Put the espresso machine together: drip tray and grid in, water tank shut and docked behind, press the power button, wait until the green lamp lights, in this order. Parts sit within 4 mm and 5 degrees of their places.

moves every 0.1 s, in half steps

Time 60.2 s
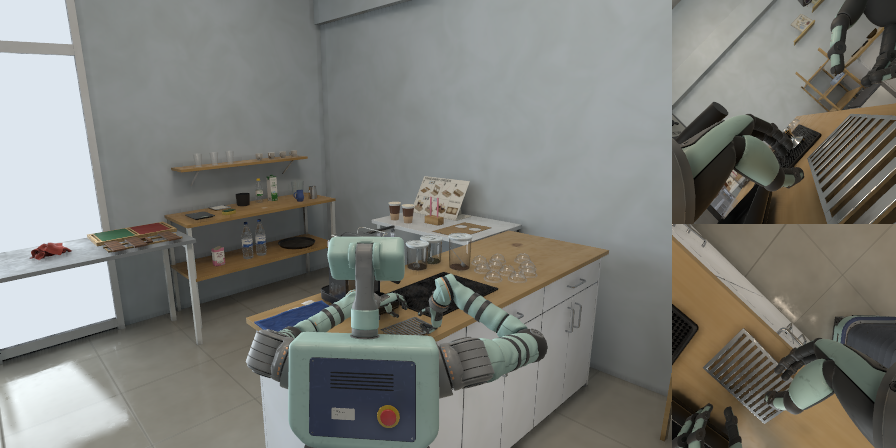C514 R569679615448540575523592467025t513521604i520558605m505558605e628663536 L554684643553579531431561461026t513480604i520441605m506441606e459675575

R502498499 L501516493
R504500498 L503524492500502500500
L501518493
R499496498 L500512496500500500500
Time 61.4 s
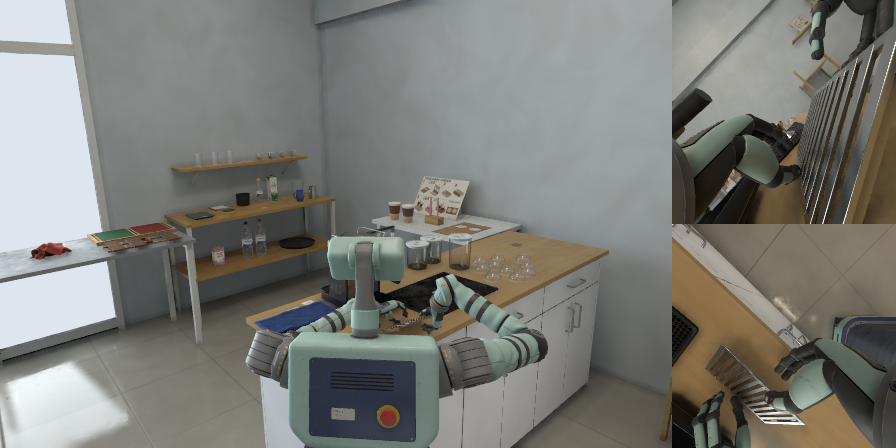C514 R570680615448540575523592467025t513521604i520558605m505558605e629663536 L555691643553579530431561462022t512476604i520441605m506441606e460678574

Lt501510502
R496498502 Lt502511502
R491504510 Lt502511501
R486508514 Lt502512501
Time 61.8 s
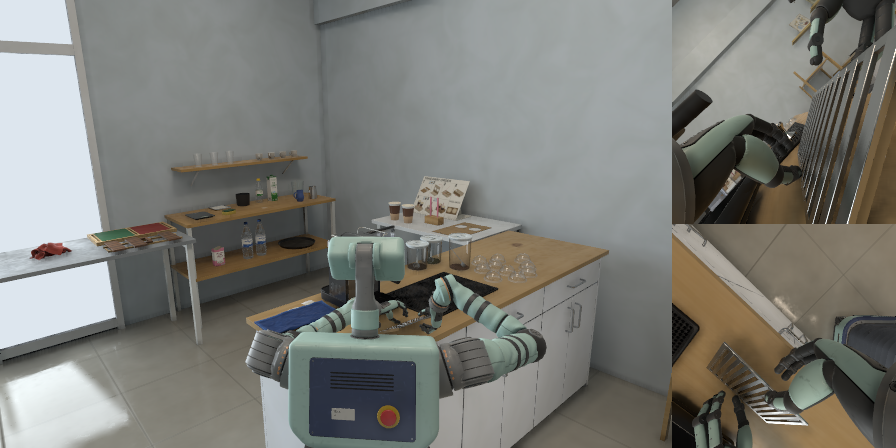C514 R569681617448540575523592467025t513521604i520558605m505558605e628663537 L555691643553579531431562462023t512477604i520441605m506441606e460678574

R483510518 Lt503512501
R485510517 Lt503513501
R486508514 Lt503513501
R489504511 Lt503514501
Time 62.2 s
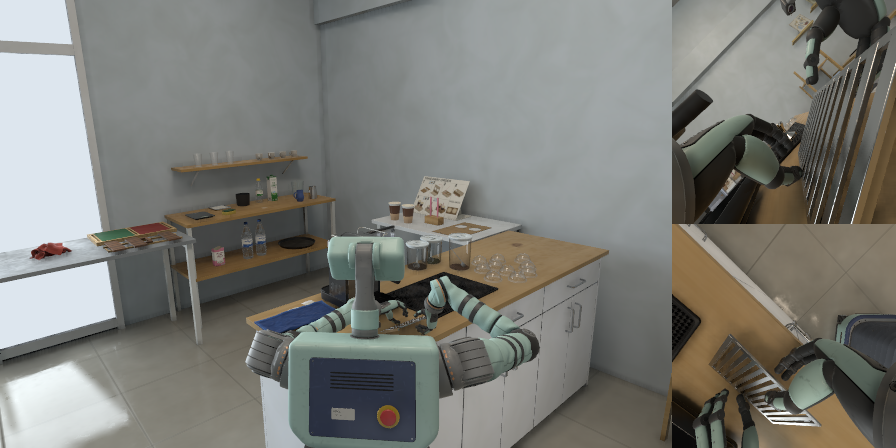C514 R566683621448540575523592467025t513521604i520558605m505558605e625664540 L555691643553579531431562462024t512478604i520441605m506441606e460678574

hold
R498498501 Lt502514501
Lt502514501
Lt502514501
Rt500505500i500494500m500496500 Lt502514501
hold
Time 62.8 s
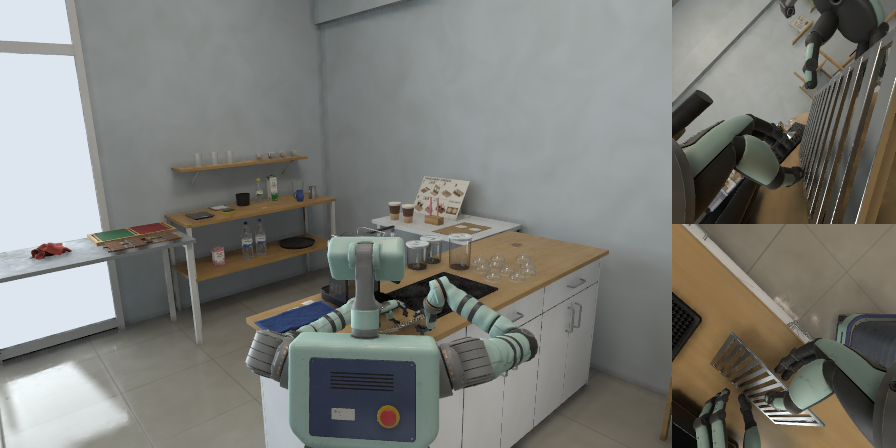C514 R565684621448540575523592467024t513521604i520557606m505557605e624665541 L555690643553579531431562462025t513479604i520441605m506441606e460677574

Ri500494500m500495500 Lt502515501
Rt500504500i500494500m500495500
Rt500503500i500494500m500496500
Rt500503500i500494500m500495500 Lt502515501
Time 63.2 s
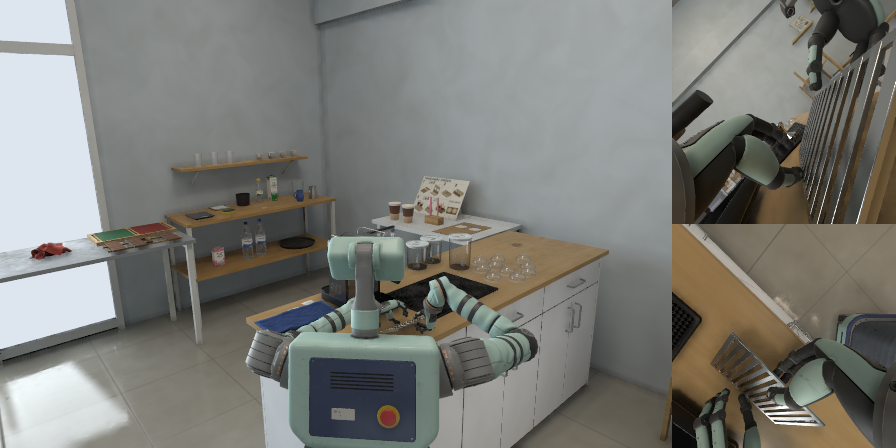C514 R565684621448540575523592467011t513527604i520549606m505551605e624665541 L555690643553579531431562462025t513479604i520441605m506441606e460677574

Rt500504500i500493499m500495500
Rt500504500m500495500 Lt502516501
Rt500504500i500499499m500495500
Rt500504500m500495500
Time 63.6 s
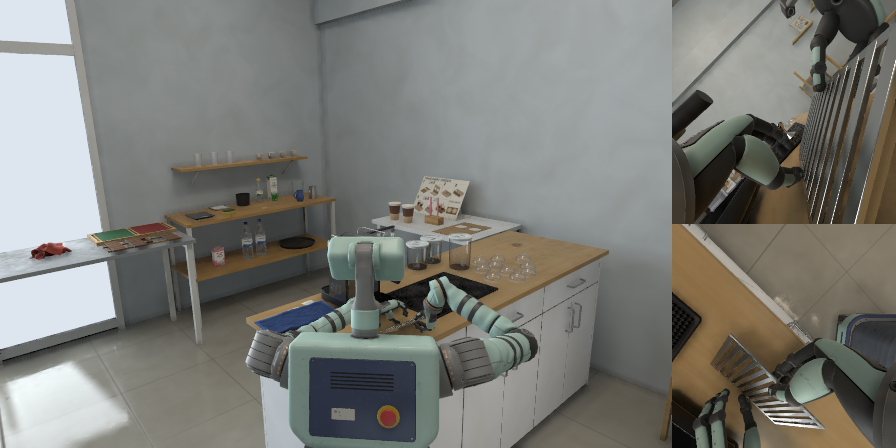C514 R565684621448540575523592467002t513530604i520544605m505546605e624665541 L555690643553579531431562462025t513479604i520441605m506441606e460677574

Rt500504500m500496500
Rt500502499i499498499m500499499
Rt501510496i498494498m500495496 Lt502516501
Rt502517492i498491496m499491494
Rt502520491i498490496m499490494
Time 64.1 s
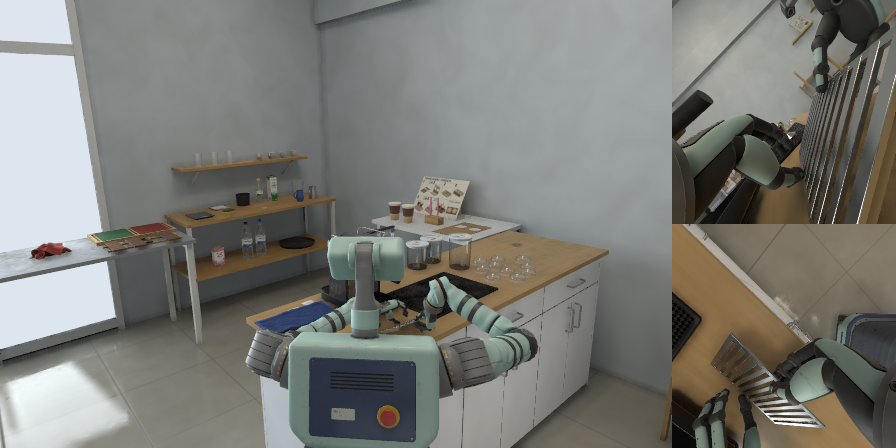C514 R565684621448540575523592467000t513533604i520544605m506544605e624665541 L555690643554579531431562462026t513480604i520441605m506441606e460677574

L497500497t502516501
L496488500
L491476499
L483464494
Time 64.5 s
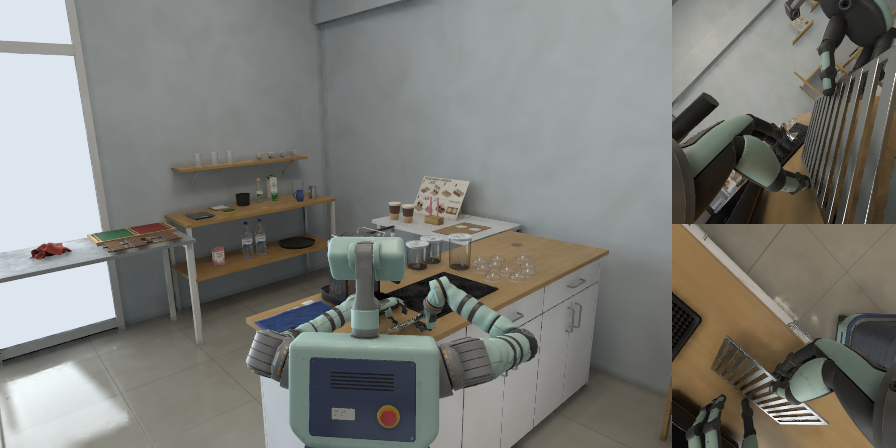C514 R566684621448540575523592467000t514534604i520543605m506544604e624665541 L554687643553579530431561462039t515493606i520441605m506441606e459676574

R498490496 L473450487t499498500
R500476494505500502500 L463436483t498489499
R501464493509500505500 L455428480t498487499
R503456492509500507500 L454426478t499490499
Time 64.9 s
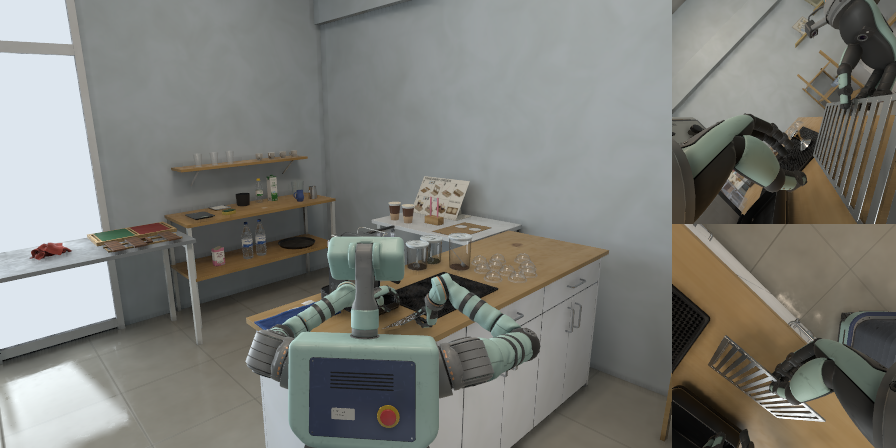C514 R566678621447536577520593471000t514533604i520543604m506544604e625664540 L545674640553579531431561462030t513484605i520441605m506441606e450673576

R501452493512500508500 L460436482
R501452493512500508500 L471452486
R503458492509500507500 L482470492
R502464495509500507500 L491486495
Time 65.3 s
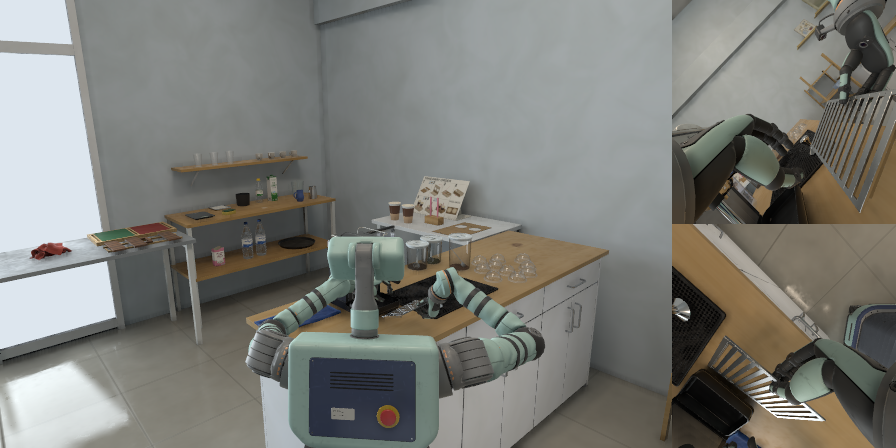C514 R567669619446527580515596478000t514533604i520543604m506544604e627662538 L540665638553579531431561462027t513481605i520441605m506441606e444669577

R500474496
R500486496503500501500
hold
hold
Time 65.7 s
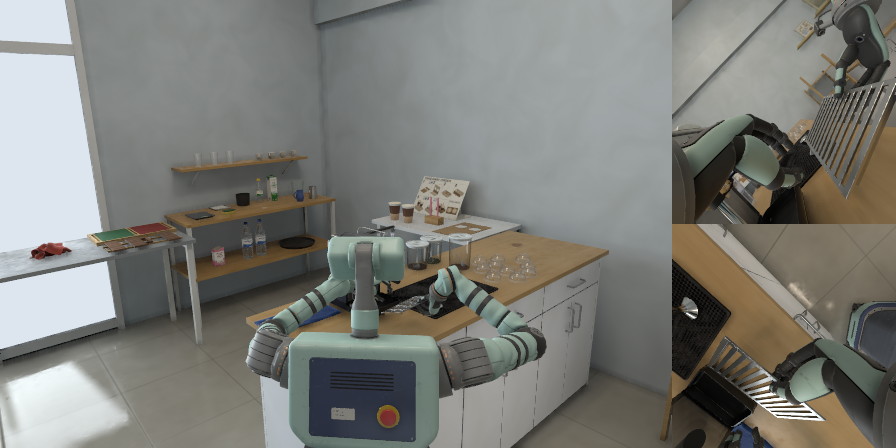C514 R567666619445524580514597480000t514533604i520543604m506544604e628662537 L540665638553579531431561462027t513481604i520441605m506441606e443669577

R495504509504498505500 L499482487
R492510518508496510500i498493497 L497464477503502501500
R490518528512494513500 L495444465504504500500
R487522536514494514500 L494428455504504500500
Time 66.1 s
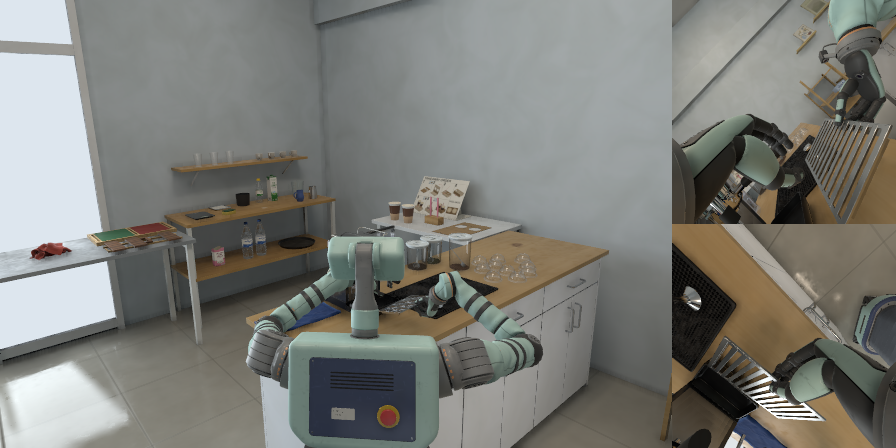C514 R565669625441515579507599487000t514533604i520543604m506544604e626667537 L539656633554578532430562464027t513481604i520441605m506441606e441666577

R484526539518496517500e467558505 L494422448
R482528542520496518500e462562502 L492418449
R482526542519498516500e461554505 L493420451497500499500
R485524537517500515500 L494426455496498500500
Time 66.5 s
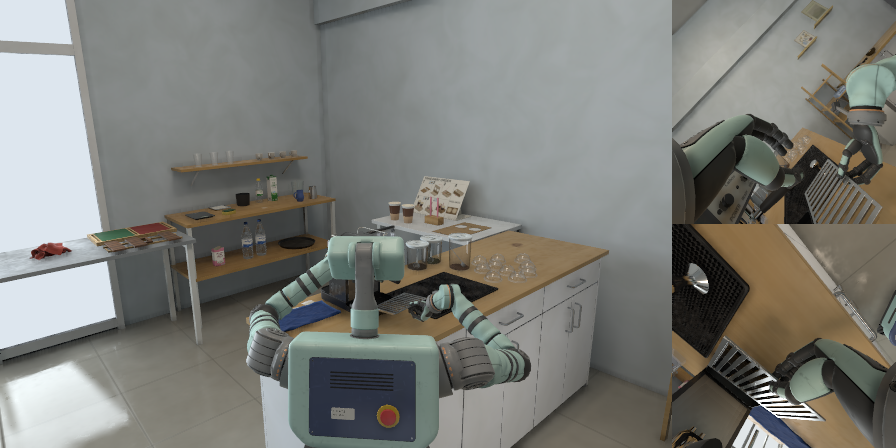C514 R562675634438497578495600500000t514533604i520543604m506544604e619678538 L538639622553579531430562464027t513481604i520441605m506441606e438657578

R488518529513500512500 L495444465496498500500
R490512519510500509500 L496464476497498499500
R494504507 L499482487
hold
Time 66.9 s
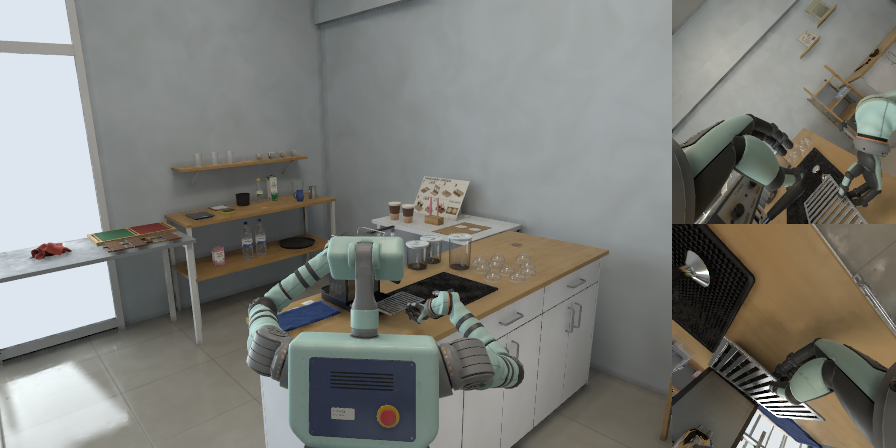C514 R560678638438489578490599506000t514533604i520543604m506544604e615684539 L537632618553579531431561462027t513481604i520441605m506441606e438651579

hold
hold
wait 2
L497498499
hold
